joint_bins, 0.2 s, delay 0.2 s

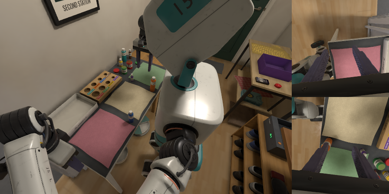R joints -9 122 37 130 130 -87 -28, 289 -270 228, 0 0 -100, 99 -17 0, 63. L joints 117 66 -91 108 -71 109 -55, 390 330 228, 0 0 -100, 98 -18 0, 63. Torso joints 342. Base. Camera 132 396 728, 13 -65 -75, -97 -25 5

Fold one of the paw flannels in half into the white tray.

131 123 128 130 126 128 140 125 128 128 128 128 128 128 128 126 128 128 128 128
